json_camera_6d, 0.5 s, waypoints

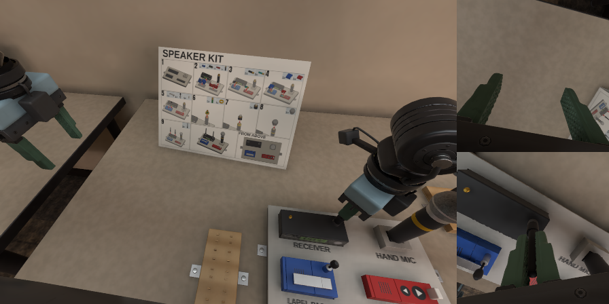R 240 118 389, 0 66 75, 82 -43 38, 9. L -319 -10 370, 0 66 75, 13 -74 66, 69. Base. Camera 483, 0 -66 -75
{"right": {"position": [0.240, 0.118, 0.389], "rotation": [-0.572, -0.619, 0.538, 0.820, -0.429, 0.378], "gripper": 0.009}, "left": {"position": [-0.319, -0.010, 0.370], "rotation": [-0.992, -0.097, 0.083, 0.128, -0.743, 0.657], "gripper": 0.069}, "base": [0.000, 0.000, 0.000]}

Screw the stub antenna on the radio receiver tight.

{"right": {"position": [0.240, 0.117, 0.389], "rotation": [0.478, -0.664, 0.575, 0.878, 0.360, -0.315], "gripper": 0.000}, "left": {"position": [-0.318, -0.010, 0.370], "rotation": [-0.992, -0.099, 0.078, 0.126, -0.748, 0.652], "gripper": 0.069}, "base": [0.001, 0.000, 0.000]}
